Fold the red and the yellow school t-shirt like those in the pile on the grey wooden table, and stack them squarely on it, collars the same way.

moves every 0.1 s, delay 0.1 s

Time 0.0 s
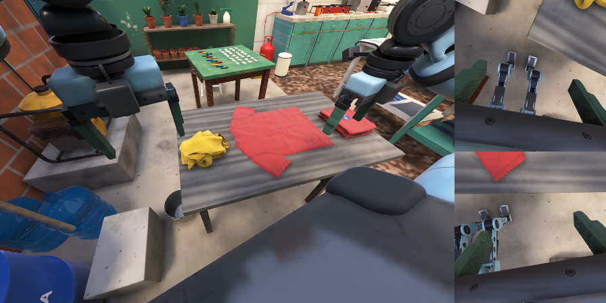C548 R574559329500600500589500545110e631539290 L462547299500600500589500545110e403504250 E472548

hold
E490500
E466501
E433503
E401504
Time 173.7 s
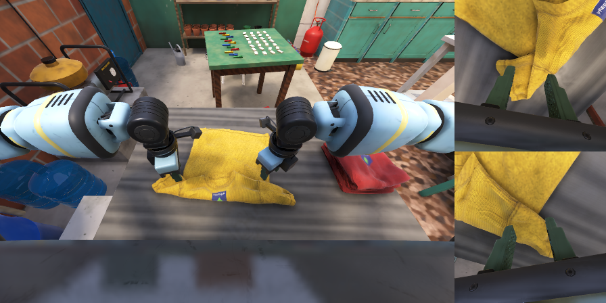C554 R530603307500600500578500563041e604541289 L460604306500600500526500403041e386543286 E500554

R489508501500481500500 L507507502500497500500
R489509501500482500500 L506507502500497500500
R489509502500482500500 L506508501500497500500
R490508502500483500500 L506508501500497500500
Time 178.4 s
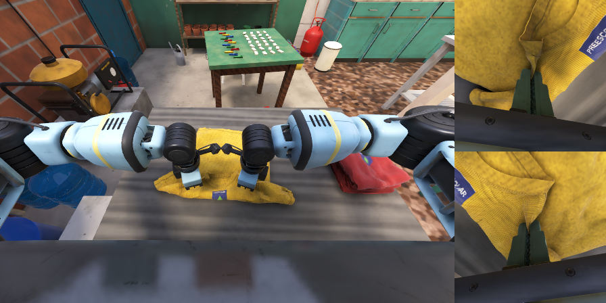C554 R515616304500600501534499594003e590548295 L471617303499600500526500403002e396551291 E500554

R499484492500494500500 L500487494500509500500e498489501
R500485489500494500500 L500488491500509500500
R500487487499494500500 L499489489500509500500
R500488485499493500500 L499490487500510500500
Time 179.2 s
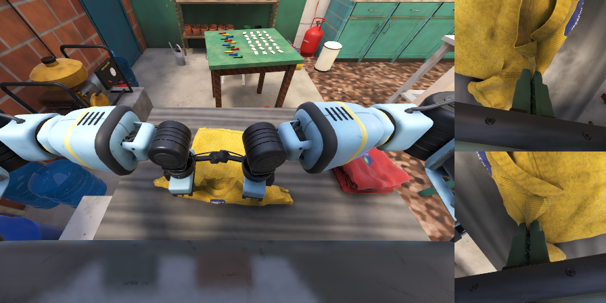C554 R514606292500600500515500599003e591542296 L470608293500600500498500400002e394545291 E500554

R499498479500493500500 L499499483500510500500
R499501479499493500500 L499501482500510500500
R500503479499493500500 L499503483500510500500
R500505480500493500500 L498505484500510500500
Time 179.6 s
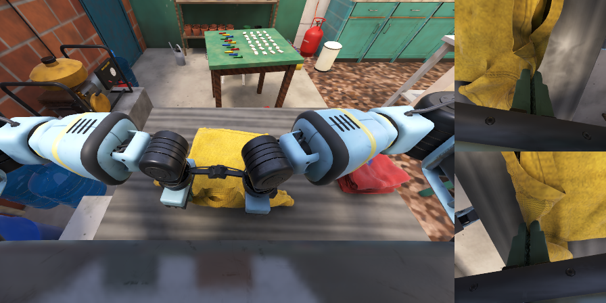C554 R514606283500600500505500600003e590543296 L470608286500600500483500401002e393546290 E500554

R499507481500493500500 L498506485500510500500
R499510483500493500500 L499508486499510500500
R500512485499493500500e494505501 L499509488499510500500
R500513488500494500500 L499510490500509501500
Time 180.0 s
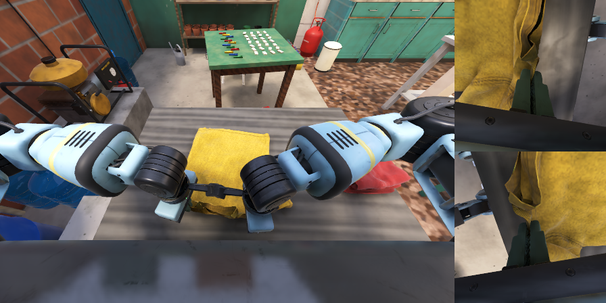C554 R513610275500600500494500600003e587546297 L469611280500600499469499405002e393548290 E500554

R500512491500494500500 L499510492500509500500
R499512493500494500500 L500510495500508500500e501501501
R500512495500495500500 L499510497500507500500e502502500
R500510497500496500500 L500508499500507500500e501503500
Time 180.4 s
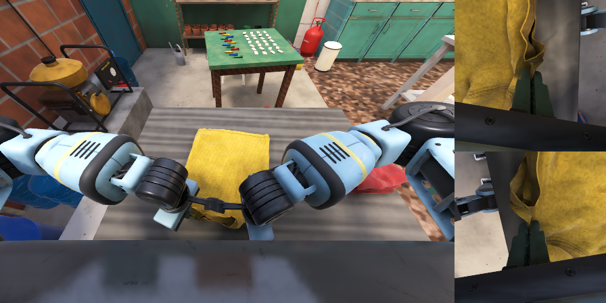C554 R513615272500600500486500599003e585549297 L469616278500600500458500409002e394550290 E500554

R500508499500496500500 L500507499500505500500
R500505500 L500504499500503500500
hold
L500500500
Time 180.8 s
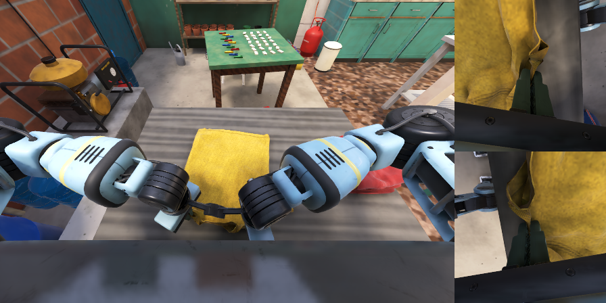C554 R513617272500600500483500598003e585550297 L469618277500600500453499412002e394550290 E500554

hold
R500500499 L500500500
R499500496498500499500 L500501495499500501500
R499500492496500499500 L500502491497500501500
R499501490495500499500 L499502489496500502500
R499502490495500499500 L499502490496500502500
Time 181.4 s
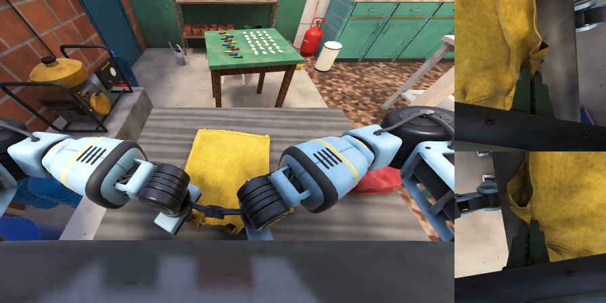C554 R513618270501600497483503598003e584551297 L469618275499600497453496412002e395551290 E500554

R499501494 L499501494
hold
hold
L500500500
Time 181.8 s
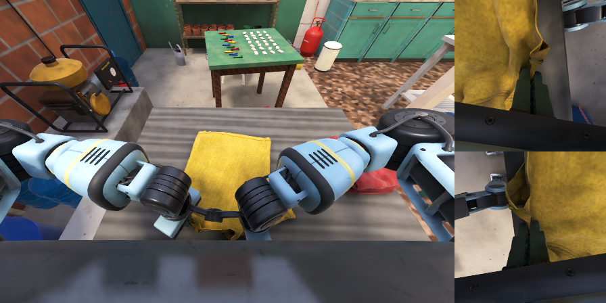C554 R513618268502600493483507598003e584552297 L468619273497600494453493412002e395552290 E500554

hold
R500500499500500500513 L500500499500500500513
R501500497499500501500 L499500497499500501500
R501500496497500501527 L498500495498500502527
R501500495497500500500 L497500494498500501500
R501499493498500499518 L497499494498500501518
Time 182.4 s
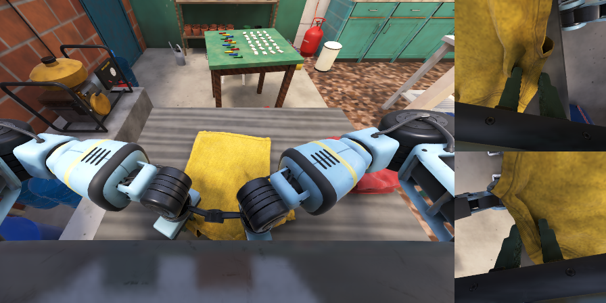C554 R513618267501600491483509598032e585552296 L468618271495600492453491412032e395552291 E500554

R501498493498500499500 L497497494497500501500
R501495494497500500508 L497495494497500501508
R502490496496500500500 L497490496497500502500
R504483498496501499500 L496483498497499502500
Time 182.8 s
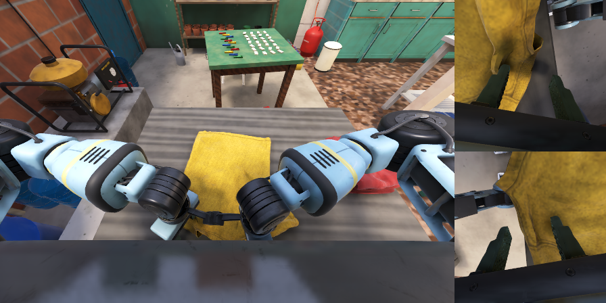C554 R513616264502599487483513598054e585552296 L466617268494599488453487413054e395551291 E500554

R510475501497503499500 L492475501497497502500
R517470507498505499496 L485469506498494501496
R526468517501508500500 L476467514501491499500
R534470526504511500495 L468470522504489498497e457475471
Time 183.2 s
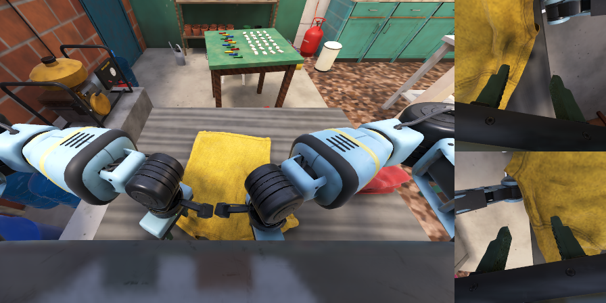C554 R519605266502599483488517598050e595544294 L462605270493599485459484410050e387543287 E500554

R540478532507512500500 L462477529506487498500e457479464
R542486533508514500500 L461484533508486498500e458487460
R540493531509515499500 L462492531509485498500e464494460
R535496528508515499500 L466496528508485499500
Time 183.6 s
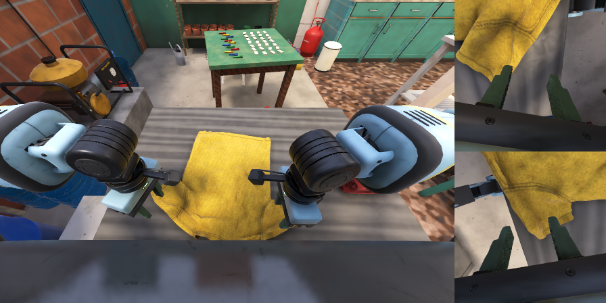C554 R536597279499600493508507599048e616537280 L446597283499600494477494403048e369537270 E500554

R526499520505514499500 L474499521505486500500
R517500513502511499497 L484500513502489500500
R508501506500506499497 L492501506500494500500
L498500502
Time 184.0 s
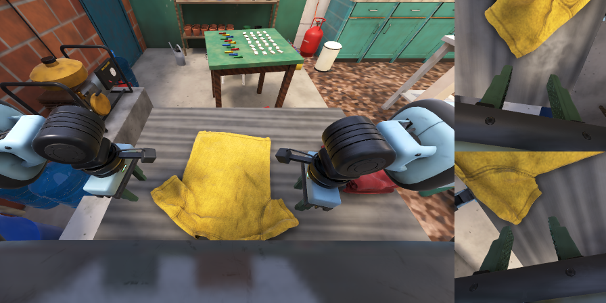C554 R547596286500600500526500597045e623537274 L436596291500600500496500400048e364537263 E500554

R500500500500500500500
hold
L500500500
hold
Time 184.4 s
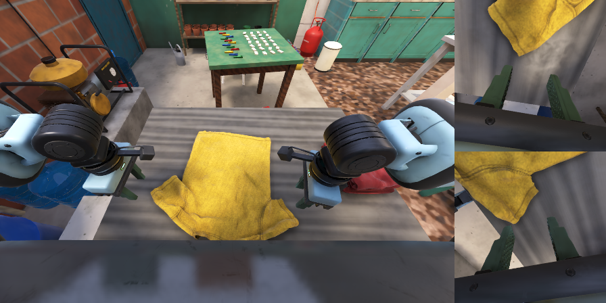C554 R547596286500600499526501596045e623537274 L436596291500600500496500400048e364537263 E500554

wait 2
B504506500
B510515501
B516523501
B519526501
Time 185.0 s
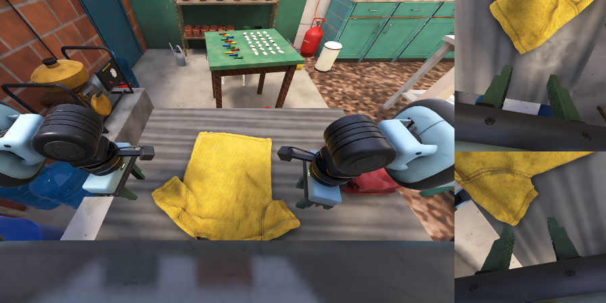C554 R546596287499600500526500597045e621537275 L436596291500600500496500400048e362537265 E500554

B518526501
B515521501
B509513500
hold
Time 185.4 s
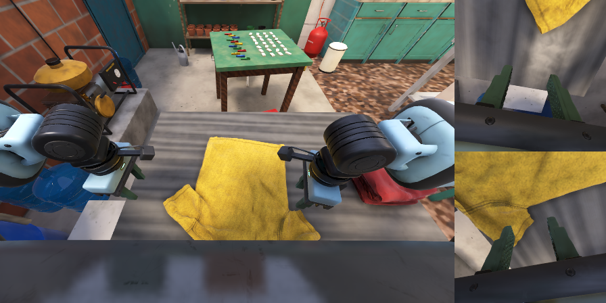C554 R547596286500600499526501596045e623537274 L436596291500600500496500400048e364537263 E500554

hold
hold
hold
hold
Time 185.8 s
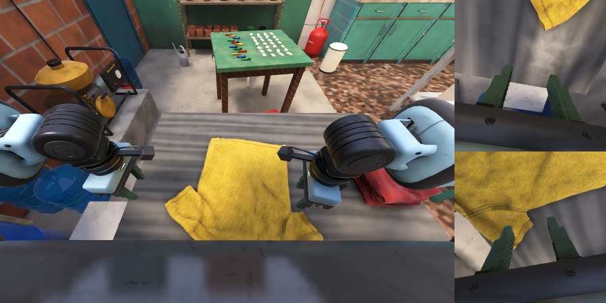C554 R547596287500600500526501596045e623537274 L436596291500600500496500400048e364537263 E500554

hold
hold
R497500504500503500500 L503500500500498500497
R493500510500506500500 L507501502500496500500
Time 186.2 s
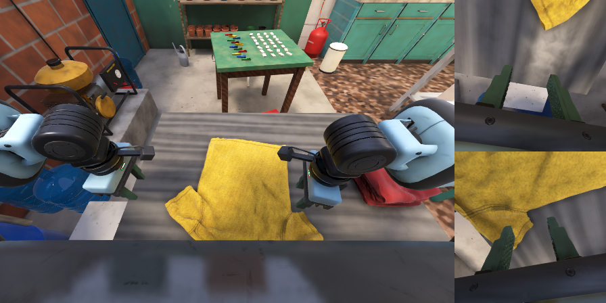C554 R547596287500600499527501596045e622537274 L436596291500600500496500400048e364537264 E500554

R488501518500509500500 L511503503500494500500
R484501524500512500497 L515504503500492500500
R481501527500516500500 L517504503500489500500
R479501529501517499500 L518504504500488500496
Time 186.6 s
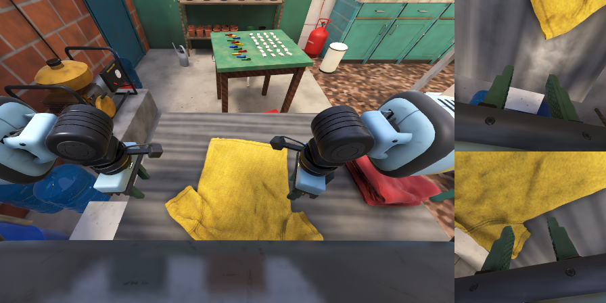C554 R541596295500600499541501591042e616537281 L441597292500600500506500400045e369538270 E500554

R477501530501517499500 L518505503500488500500
R476502531501518500500e474499519 L517505503500488500500
R476503530501518500500e475499517 L516505502501488500500
R476502529501518500496e473500516 L514505501501488500500
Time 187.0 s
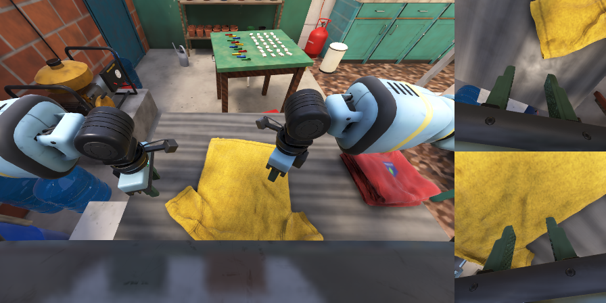C554 R531597308500600500564500577042e604537289 L449599293500600500525500403041e375539277 E500554

R476502529500518500500e472501515 L512505501500489499500
R475503529500517500496 L511506501500489499496
R475504529501517500500 L509506500500490500500
R474504530501518500500 L508505499500492500500
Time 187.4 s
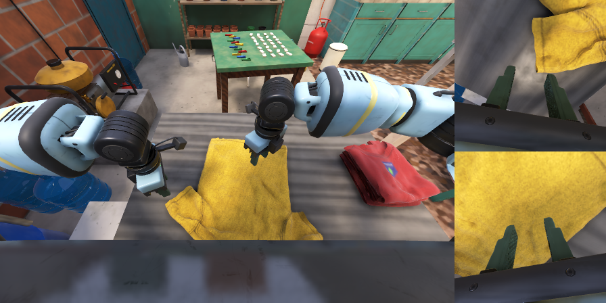C554 R521598320500600499582500558037e592539296 L454602294500600500541500409037e379541280 E500554

R472504530501518500500 L507505499500493500500
R470505530501517500496 L507505498500493500497
R470506531501517500500 L506505498500493500500
R470507530501518500500 L506505497500493500500
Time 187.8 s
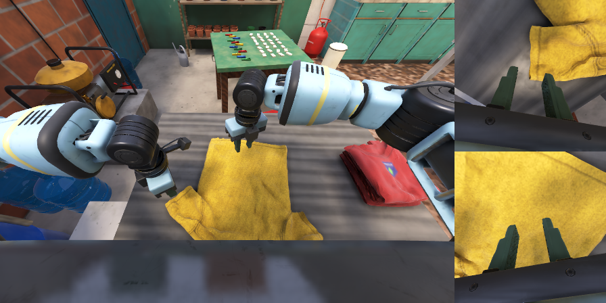C554 R508600333501600500594500534033e575541300 L457604293500600500551500414034e381543283 E500554

R471509528501518501500e460503505 L505506497500493500500
R472510527501517501497 L504507496500494500497e503502503
R473511525501517500500 L504509497500494500500e503501503
R475513521501517500500 L504510498500493500500e503505502
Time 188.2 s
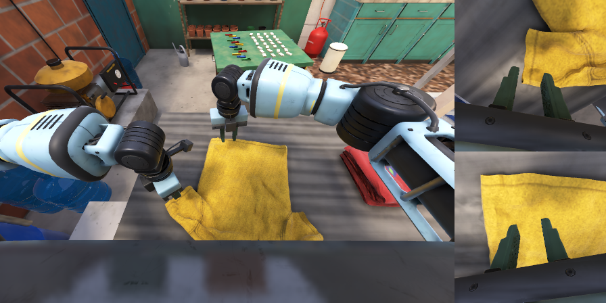C554 R496604344500600499600500508030e557543301 L459607291500600500559500419031e383544284 E500554

R480517517502514500500 L503513498500493500500e503509501
R484521512501511500500 L502515498500494500500
R489520508501508500500 L502514499500496500500
R493515505501505500500 L501512499500497500500
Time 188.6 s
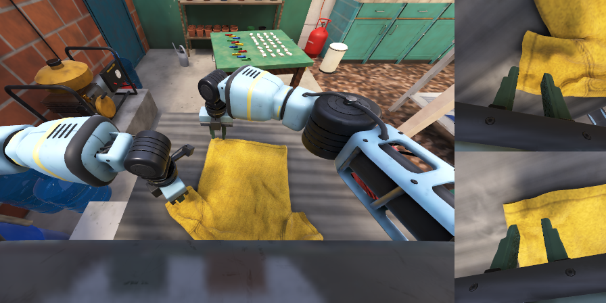C554 R488612351500600499599500488030e543548299 L460613291499600500566500425031e385548284 E500554

R497508502 L500507500
R499503500 L500502500
hold
hold
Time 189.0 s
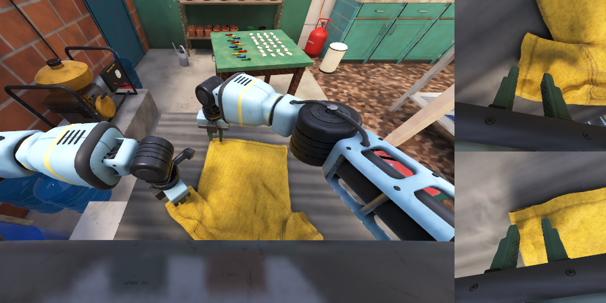C554 R487615351500600500599500485030e542549298 L461615291499600500568500426031e385549284 E500554

R500501500 L500502500
R500503500 L501504500
R499506500 L501506499501500499500
R499507500500500501500 L502507498
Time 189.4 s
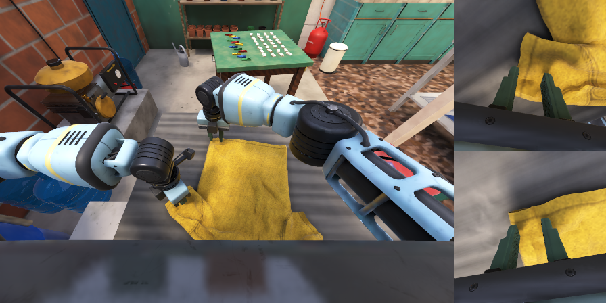C554 R487616351500600500599500485030e541550298 L461616291500600500568500426031e385550284 E500554

R499507500 L502508498
R500507500 L502509498
R500506500 L501507499
R500504500 L501505499
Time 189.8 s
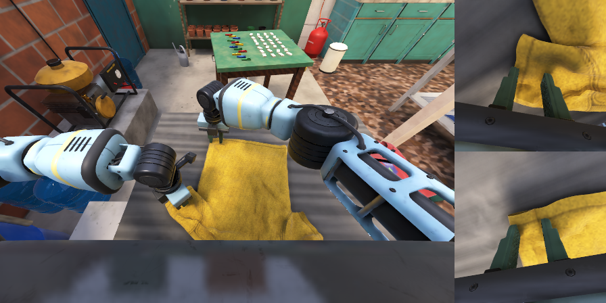C554 R487619351500600500599500485030e541551298 L461620290500600500568500426031e385552284 E500554

hold
hold
hold
R500501500
R500502500 L500501500
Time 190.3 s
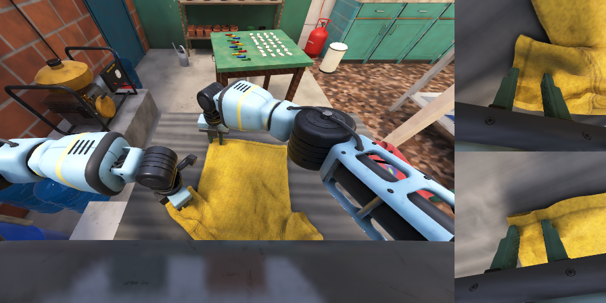C554 R487620351500600500599500485030e541552298 L462620289500600501568500426031e385553284 E500554

R500503500 L500503500
R500503500 L500504500
R500503500 L500503500
R500504500 L500503500
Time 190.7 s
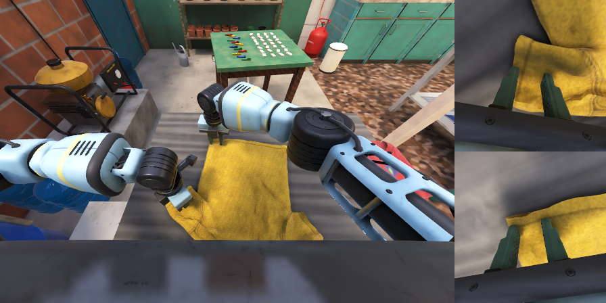C554 R487621351500600500599500485030e541552298 L462621290500600501568500426031e386553284 E500554

hold
hold
R500503500500500500493 L500503500500500500493
R502503500 L501503499
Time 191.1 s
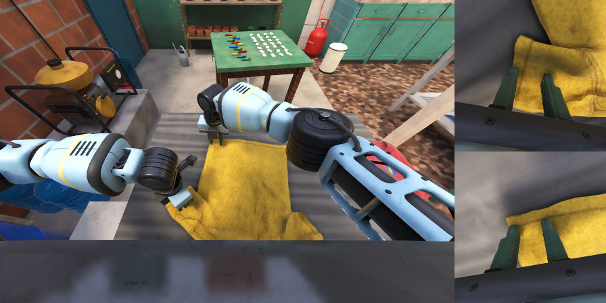C554 R487621352500600500599500485030e540552298 L462621290500600501568500426028e386553284 E500554

R503503500500500500493 L502503498500500500494
R504504500 L502503497
R504504499499500500494 L502503497499500500494
R505503499 L503503496
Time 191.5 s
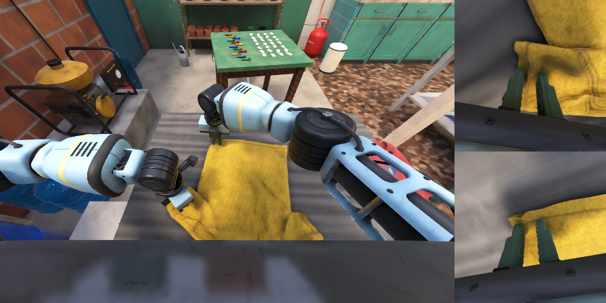C554 R488621351500600501599500486012e542552298 L463621289501600501568500426012e386554285 E500554

R505503499500500500496 L503503497500500500496
R505504500 L503503497500500500500
R504504500500500500495 L502503497499500500495
hold
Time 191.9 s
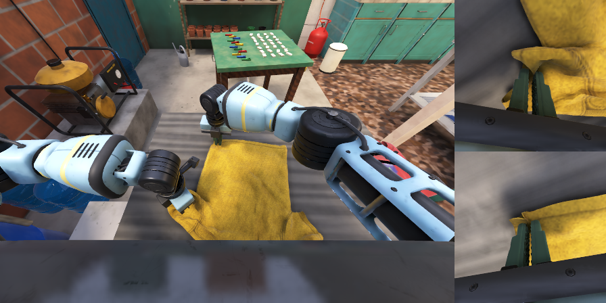C554 R489621351500600501599501486002e544552299 L464621288500600501568501426003e387554285 E500554

R502503500
L501503499
hold
R502504500
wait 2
R502502500 L501498498500497500500
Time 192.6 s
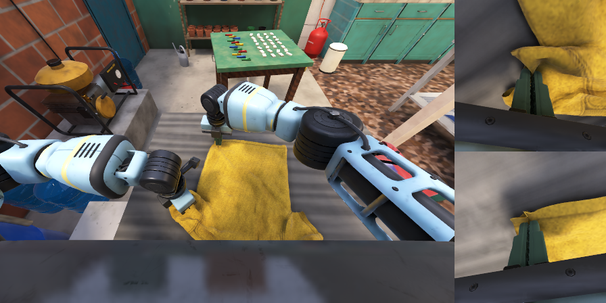C554 R489621351499600501599501486001e545552299 L464621288500600501568500426003e387554285 E500554

R502501500499500499500 L501494498499495500500
R503499500 L502490498499493500500
R502497500 L502487496500491500500
R502496500 L503485493500490500500
